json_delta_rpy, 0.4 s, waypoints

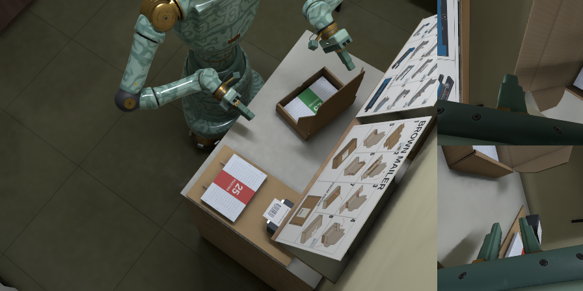R 444 -159 101, 91 25 -33, 34 1 94, 30. L 584 147 314, 87 1 -49, -49 0 -87, 0. Base. Camera 1003 -632 1725, -31 18 -93, 61 79 -5

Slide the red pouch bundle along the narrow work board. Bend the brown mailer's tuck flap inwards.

{"right": {"position": {"x": 45.1, "y": -106.3, "z": -11.8}, "rotation": {"roll": -0.2, "pitch": -0.2, "yaw": 0.2}}, "left": {"position": {"x": 9.4, "y": -18.2, "z": 7.5}, "rotation": {"roll": -0.1, "pitch": -0.2, "yaw": -0.1}}, "base": {"forward": 0.1, "left": 0.1, "turn_left": 0.0}}
